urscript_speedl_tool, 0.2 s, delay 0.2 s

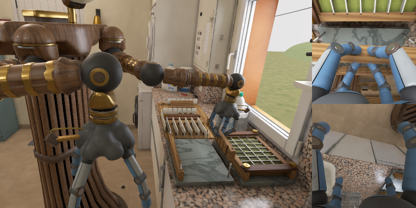R -105 374 411, 0 100 0, 45 0 89, 195, tips 0 -110 179, 109 0 179, 0 109 179, -109 0 179. L 361 515 974, -13 99 0, 76 10 -64, 30, tips 0 24 178, 24 2 177, -2 -26 178, -27 -3 178. Base. Camera 697, 1 35 94, 100 -4 0

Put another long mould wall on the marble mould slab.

speedl(in_tool([0.000, 0.000, 0.000, 0.00, 0.00, 0.00]), a=5) # right
rq_move(0) # right
set_thumb([0.000, 0.000, 0.000]) # right
set_index([0.000, 0.000, 0.000]) # right
set_middle([0.000, 0.000, 0.000]) # right
set_ring([0.000, 0.000, 0.000]) # right
speedl(in_tool([0.006, 0.010, 0.044, -0.02, 0.05, -0.08]), a=5) # left
rq_move(235) # left
set_thumb([0.000, 0.000, 0.000]) # left
set_index([0.000, 0.000, 0.000]) # left
set_middle([0.000, 0.000, 0.000]) # left
set_ring([0.000, 0.000, 0.000]) # left
set_base([0.000, 0.000, 0.00])
